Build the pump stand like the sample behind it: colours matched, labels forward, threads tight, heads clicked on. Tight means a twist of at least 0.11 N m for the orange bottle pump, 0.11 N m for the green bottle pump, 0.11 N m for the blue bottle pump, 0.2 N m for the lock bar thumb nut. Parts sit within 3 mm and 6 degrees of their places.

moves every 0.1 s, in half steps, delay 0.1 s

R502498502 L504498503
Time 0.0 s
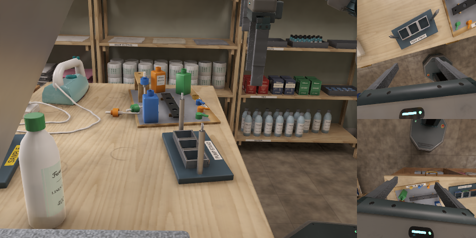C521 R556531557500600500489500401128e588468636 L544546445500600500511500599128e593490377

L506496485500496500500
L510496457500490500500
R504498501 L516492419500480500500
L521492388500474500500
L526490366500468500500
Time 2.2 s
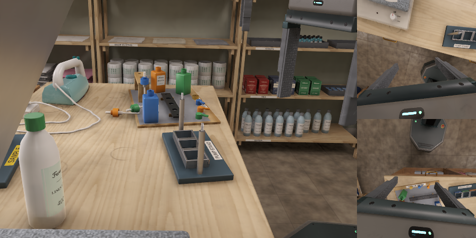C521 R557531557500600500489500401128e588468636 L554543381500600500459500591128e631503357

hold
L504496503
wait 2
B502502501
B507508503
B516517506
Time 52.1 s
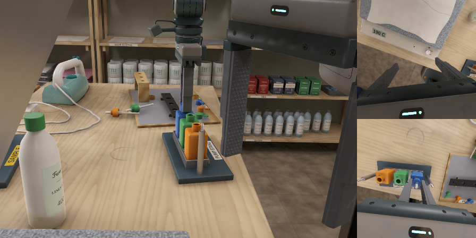C521 R506574466500600500507500600029e512489549 L524542323500600500449500586128e603503307

R502502502500642500500
R502502502500644500500e501484490
R501500504500636500500
R502500502502614500500
R502500502500582500500
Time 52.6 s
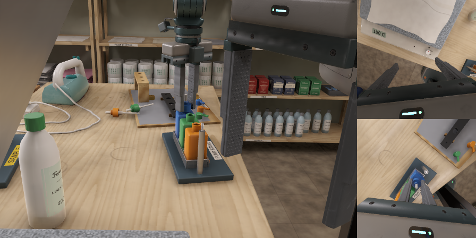C521 R506575466500600500584500555029e512486549 L524542323500600500449500586128e603502307

R504500503500546500500
R504500503500520500500
hold
R502500502
hold
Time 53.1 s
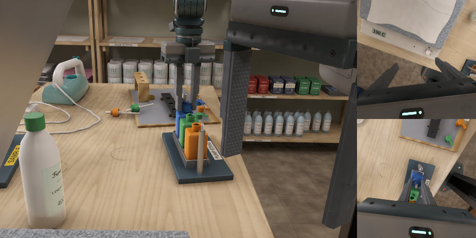C521 R506575466500600500596500529029e513485548 L524542323500600500449500586128e603502307

R502500502500500500510
hold
hold
R502498502500498500500
R504498503500480500500
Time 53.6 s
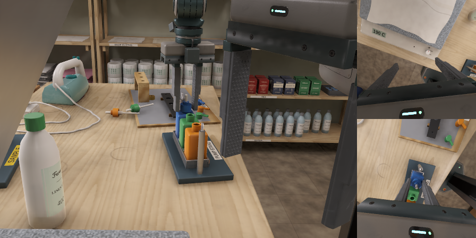C521 R506575466500600500596500529039e513485548 L524542323500600500449500586128e603503307

R504498503500446500500
R504498503500408500500
R502498502500382500500
R502498502500368500500e496518497
R502498502500364500500
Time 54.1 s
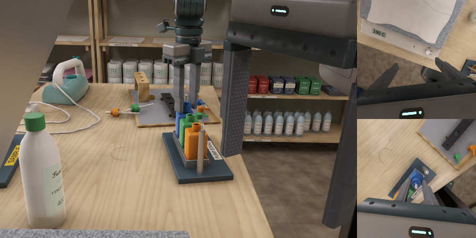C521 R506575466500600500561500580039e512488549 L524542323500600500449500586128e603503307

R502496500500362500500
R502498500500364500500
R502498502500364500500e498514502
R502498502498364500500
R502498502498362500500
